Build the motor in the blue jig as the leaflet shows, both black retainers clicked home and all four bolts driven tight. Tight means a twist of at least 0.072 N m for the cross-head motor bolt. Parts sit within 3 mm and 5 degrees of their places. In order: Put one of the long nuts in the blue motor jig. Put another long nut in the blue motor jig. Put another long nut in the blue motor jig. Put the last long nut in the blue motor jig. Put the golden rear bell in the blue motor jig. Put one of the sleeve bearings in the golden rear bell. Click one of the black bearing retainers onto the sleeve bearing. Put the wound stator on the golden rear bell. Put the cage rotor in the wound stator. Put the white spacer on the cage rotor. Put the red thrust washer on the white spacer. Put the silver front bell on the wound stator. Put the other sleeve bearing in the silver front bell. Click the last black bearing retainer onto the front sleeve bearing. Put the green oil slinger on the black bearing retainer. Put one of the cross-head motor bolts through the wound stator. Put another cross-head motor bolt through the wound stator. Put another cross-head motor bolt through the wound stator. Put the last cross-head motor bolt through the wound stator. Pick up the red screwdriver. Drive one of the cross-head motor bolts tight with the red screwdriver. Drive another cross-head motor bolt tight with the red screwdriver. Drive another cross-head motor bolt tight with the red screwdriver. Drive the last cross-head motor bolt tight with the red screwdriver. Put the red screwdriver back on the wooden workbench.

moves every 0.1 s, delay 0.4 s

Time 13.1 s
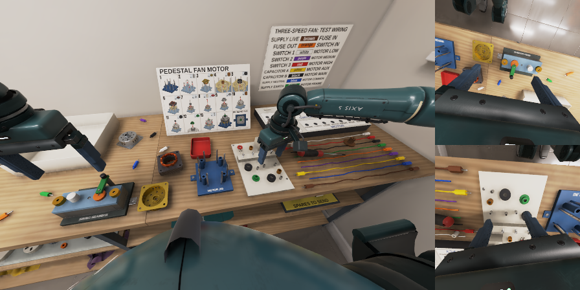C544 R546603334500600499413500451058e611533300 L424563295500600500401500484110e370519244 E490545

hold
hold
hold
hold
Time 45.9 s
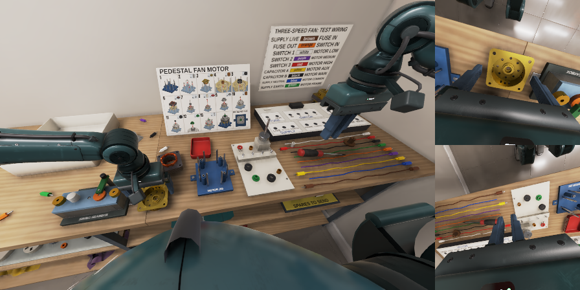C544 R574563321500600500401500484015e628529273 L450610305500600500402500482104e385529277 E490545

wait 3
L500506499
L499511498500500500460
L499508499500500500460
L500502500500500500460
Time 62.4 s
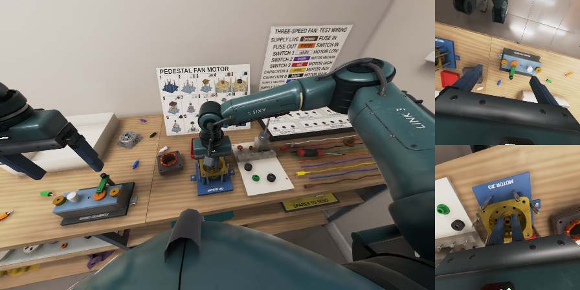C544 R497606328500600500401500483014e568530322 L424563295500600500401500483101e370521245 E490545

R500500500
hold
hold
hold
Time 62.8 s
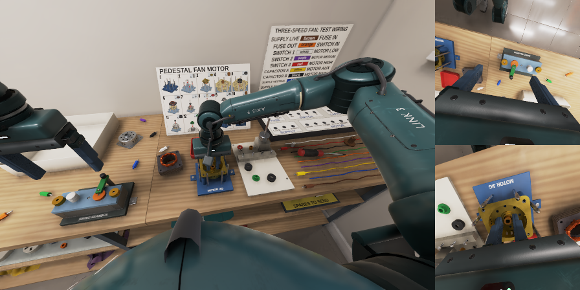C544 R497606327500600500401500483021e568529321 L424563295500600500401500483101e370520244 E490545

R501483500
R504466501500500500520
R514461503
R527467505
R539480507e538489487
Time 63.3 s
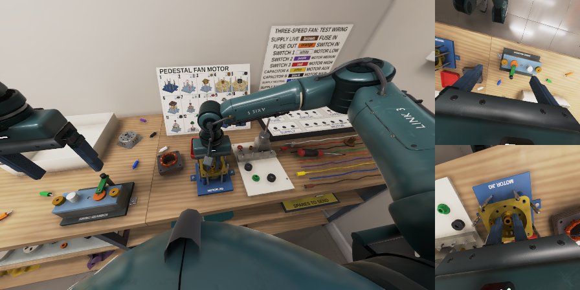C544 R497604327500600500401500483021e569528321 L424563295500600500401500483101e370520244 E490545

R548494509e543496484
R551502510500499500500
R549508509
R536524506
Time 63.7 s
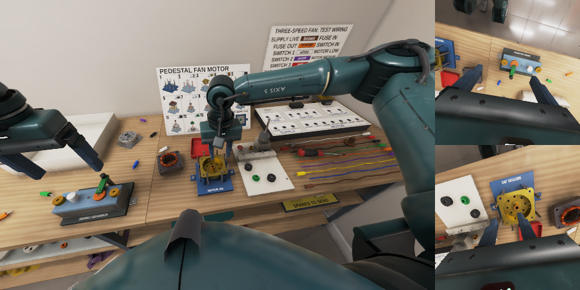C544 R508590330500600500401500483041e581521317 L424563295500600500401500483101e370520244 E490545

R522540505
R510544503500500499500
R504539501e497514504
R501525500
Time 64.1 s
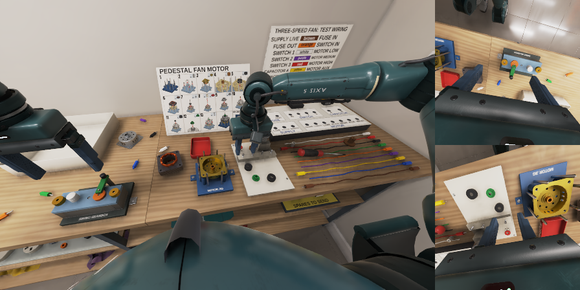C544 R527594333499600500402499482041e597525310 L424563295500600500401500483101e369520244 E490545

R500512500
hold
hold
hold
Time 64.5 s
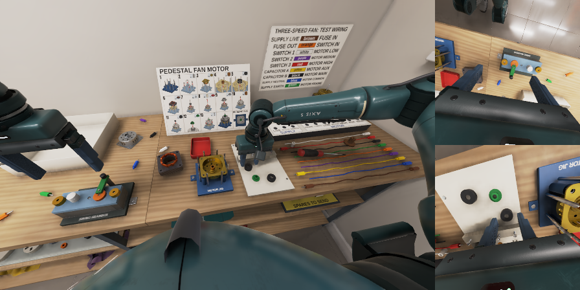C544 R530611334500600500402500482041e597532311 L424563295500600500401500483101e370521244 E490545

hold
R500500500
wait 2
R501507501
R501513501500500500460
R501510501500500500460
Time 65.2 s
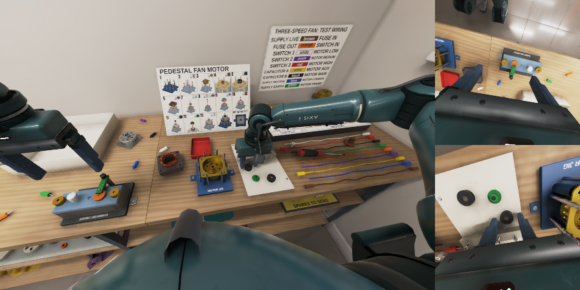C544 R530612334500600500402500482041e597532311 L424563295500600500401500483101e370521244 E490545

R500503500500500500462
hold
hold
hold
hold
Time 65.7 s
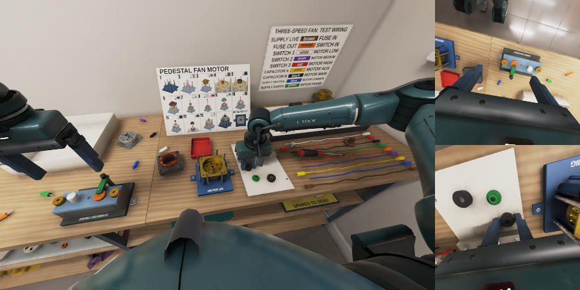C544 R530615334500600500402500482029e597534311 L424563295500600500401500483101e370521244 E490545

hold
R499484500
R497467499
R489458498
R480458496
R469463494e478479509
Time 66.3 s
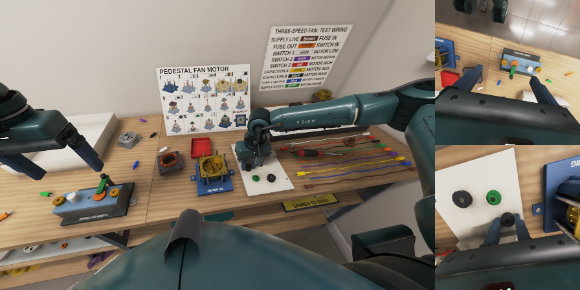C544 R530615334500600500402500482029e597533311 L424563295500600500401500483101e370521244 E490545

R461471492
R455479491
R453489491
R456506492
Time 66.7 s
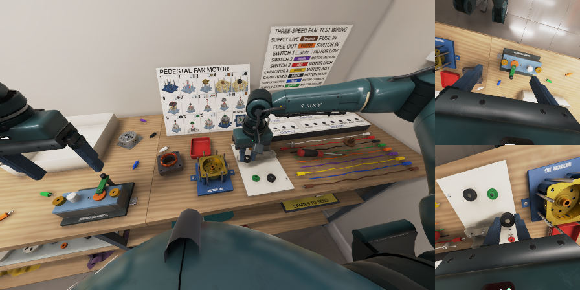C544 R524597333500600500402500482029e593525312 L424563295500600500401500483101e370521244 E490545

R464522493
R478530496e479511507
R492530499
R499521500
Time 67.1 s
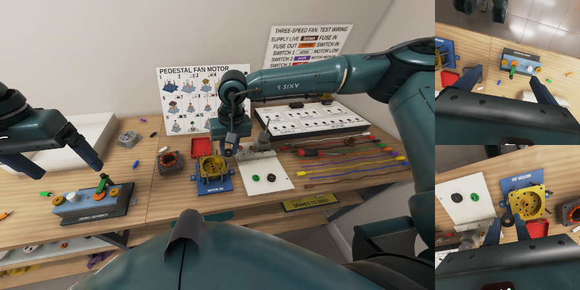C544 R505589329501600500402501482029e575522319 L424563295500600500401500483101e370520244 E490545

R500511500
hold
R500501500
hold
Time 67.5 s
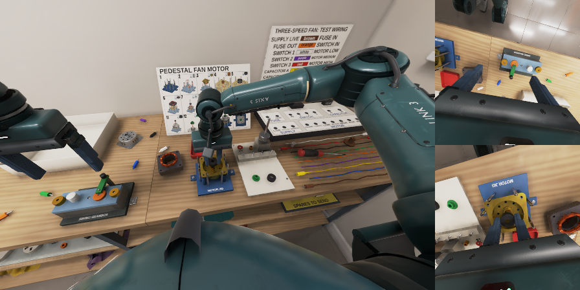C544 R497602328501600500402501482029e569527321 L424563295500600500401500483101e370520244 E490545

hold
hold
R500501500
R500503499
R500505499
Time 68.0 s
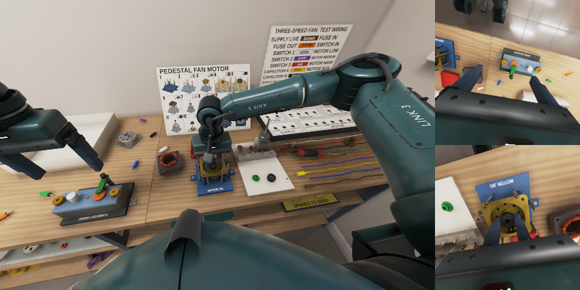C544 R497603328500600500402500482029e569528321 L424563295500600500401500483101e370520244 E490545

R500505500
R500504500
R500504500
R500504500
R500500500
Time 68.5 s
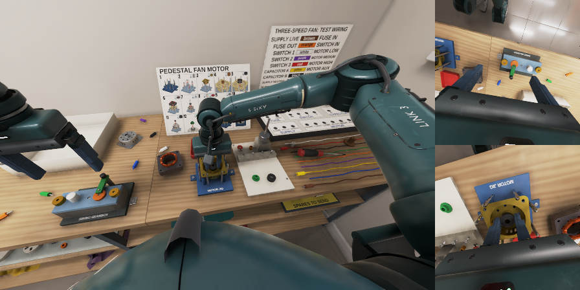C544 R497605327500600500402500482029e568528321 L424563295500600500401500483101e370520244 E490545

hold
hold
hold
hold
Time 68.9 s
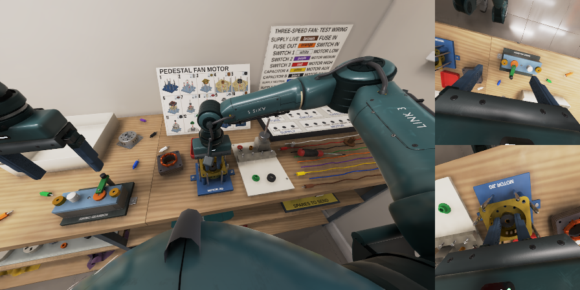C544 R497606328500600500402500482029e568529321 L424563295500600500401500483101e370520244 E490545

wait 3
R500501501
hold
R499501500
R499501499
R500501498
hold
R502501500
hold
R501501502
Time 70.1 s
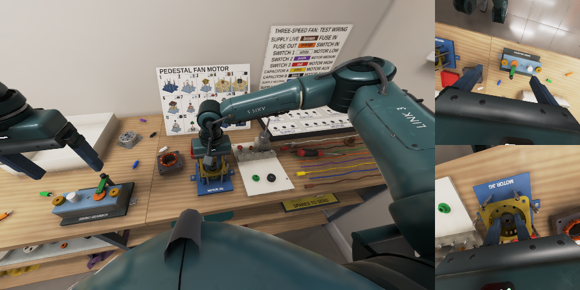C544 R496606327500600500402500482029e568529321 L424563295500600500401500483101e370520244 E490545

R499501501
hold
hold
hold
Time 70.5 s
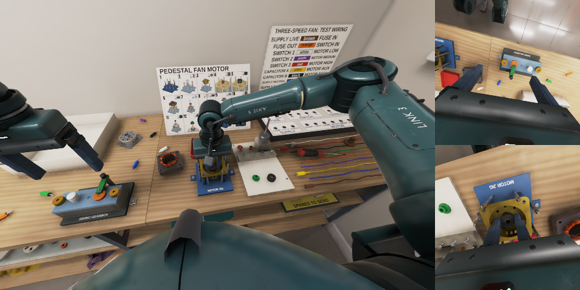C544 R497606327500600500402500482029e569529321 L424563295500600500401500483101e370520244 E490545

R500501500
hold
hold
R500502499
R501504499
R501505499
R500500500
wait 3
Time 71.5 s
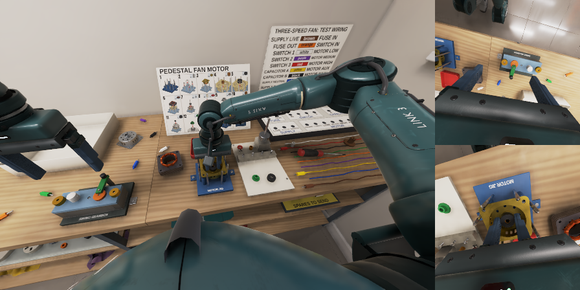C544 R497606328500600500402500482029e568529321 L424563295500600500401500483101e370520244 E490545

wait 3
R499500501
hold
R498500500
R499500498
hold
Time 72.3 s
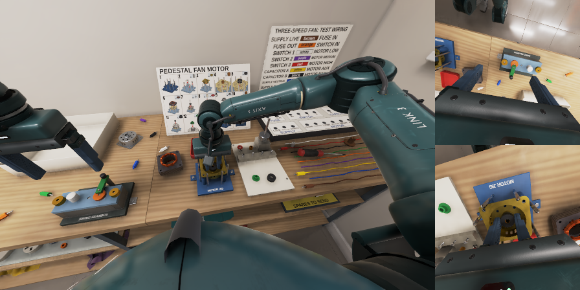C544 R497606328500600500402500482029e568529321 L424563295500600500401500483101e370520244 E490545

R501500499
R502500499
R502500500
R502500501
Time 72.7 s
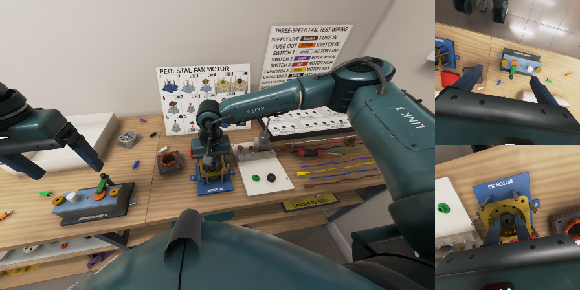C544 R496606327500600500402500482029e568529321 L424563295500600500401500483101e370520244 E490545

R502500502
R501500502
R500500502
R499500502
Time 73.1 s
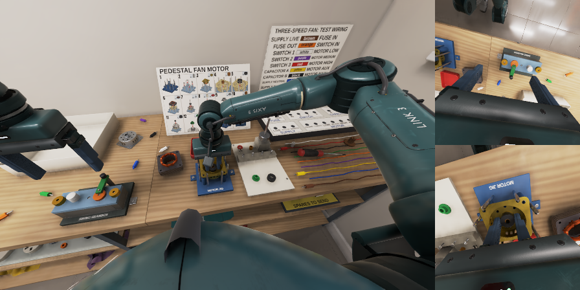C544 R497606327500600500402500482029e569529321 L424563295500600500401500483101e370520244 E490545

R499500500
R500500499
hold
hold
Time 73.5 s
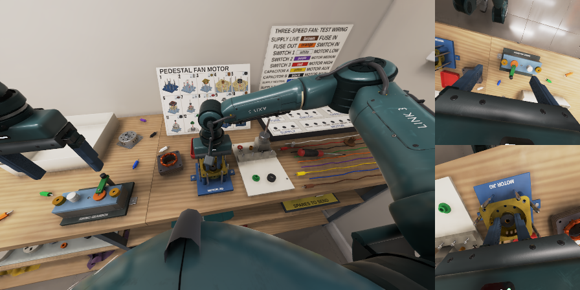C544 R497606328500600500402500482029e568529321 L424563295500600500401500483101e370520244 E490545

hold
R500501500
R500503500
R501504499
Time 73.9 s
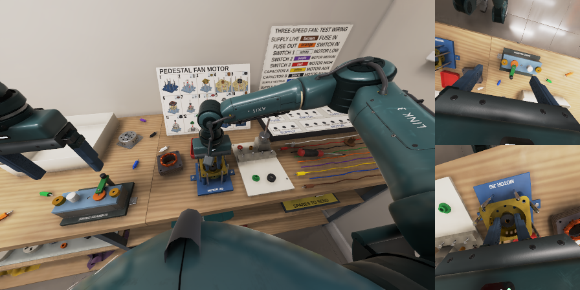C544 R497606328500600500402500482029e568529321 L424563295500600500401500483101e370520244 E490545

R500500500
hold
hold
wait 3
R500483499 L513499506500500500460
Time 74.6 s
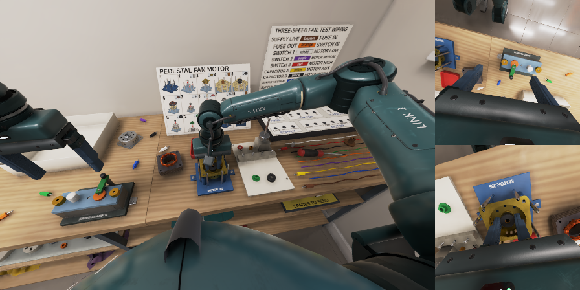C544 R497606328500600500402500482029e568529321 L424563295500600500401500483101e370520244 E490545

R502466500 L527500513500500500460
R513457502 L537506517500500500460
R525458503 L541514519500500500460
R536464503 L543518520500500500460e524490542
R544472504 L543519520500500500460e527492541
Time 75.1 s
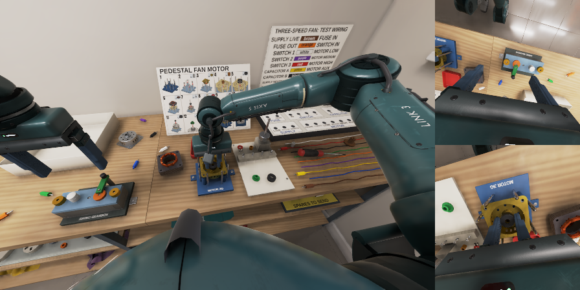C544 R497598327500600500402500482029e570526321 L430563298500600500401500483090e372518250 E490545

R549479504 L542519520500500499460e530496540
R551484505 L542519520500500499460e532499538
R551487505 L542519520501500500463
R552489505 L543519520
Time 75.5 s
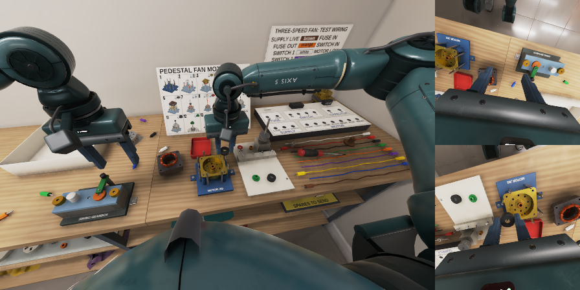C544 R511583329500600500402500482029e585519315 L448570306499600499401499483054e383513269 E490545

R553490505e536504471 L542518520
R552493505e533505470 L542519520500500499500
R545498504 L542519520
R537503503 L541520520
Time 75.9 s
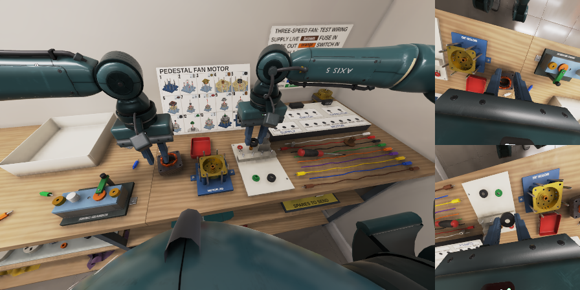C544 R534576331500600500402500482029e604520304 L466578315499600500401499483018e398514285 E490545

R521503502 L539523519e541512519
L536527518
R500500500 L524529512
L511528506
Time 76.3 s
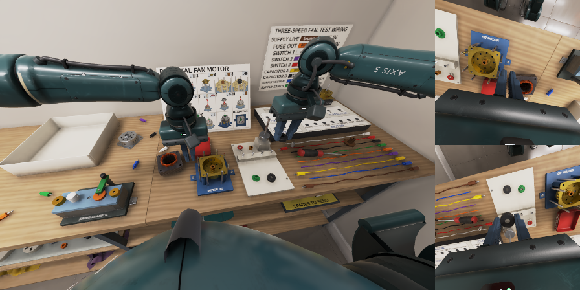C544 R553575333500600500402500482029e617524292 L485587323500600499401500483006e416519297 E490545

L503519502
L501509501
hold
L499501500
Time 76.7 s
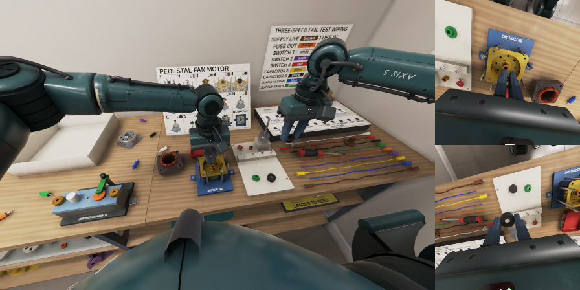C544 R555575333500600500402500482029e617524291 L496599329500600500401500483006e428526302 E490545

hold
hold
L500500500
hold
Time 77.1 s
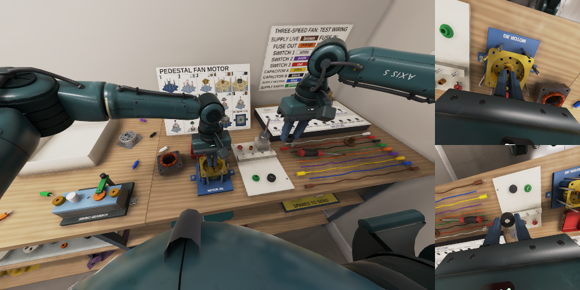C544 R555575333500600500402500482029e617524291 L496602329500600500401500483006e428527302 E490545

hold
L500503500
L501507500
L501508500
L500508499
L500508499
L499511498
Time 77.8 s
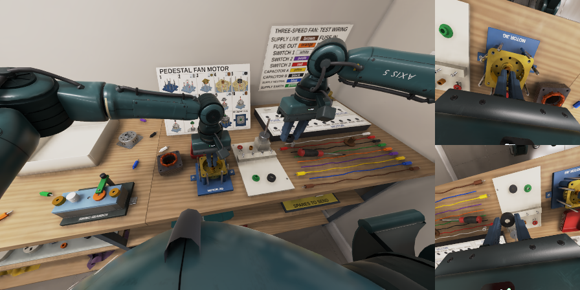C544 R555575333500600500402500482029e617524291 L496602329500600500401500483006e428528302 E490545

L499515498
L499518497
L499520497
L498521497e502507501
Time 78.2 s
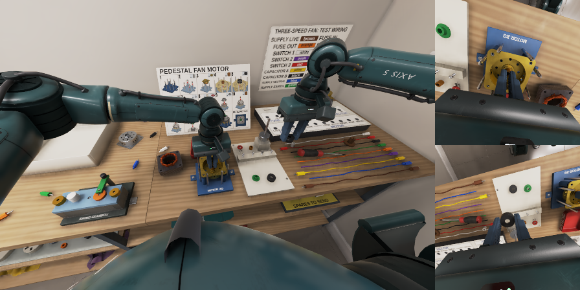C544 R555575333500600500402500482029e617524291 L497604329500600501401500483006e428529302 E490545

R500501502
hold
L498522496
hold
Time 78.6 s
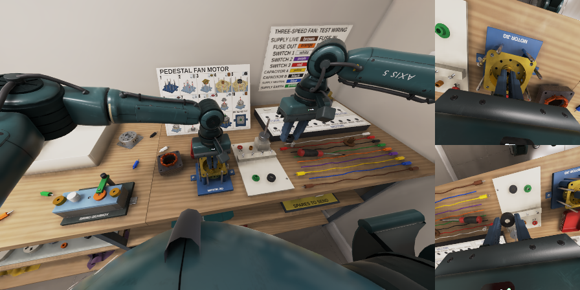C544 R555575333500600500402500482029e618524292 L497605329501600502401501483006e428529303 E490545

hold
L498503496
R498499502 L497485496
R488493500 L492463496
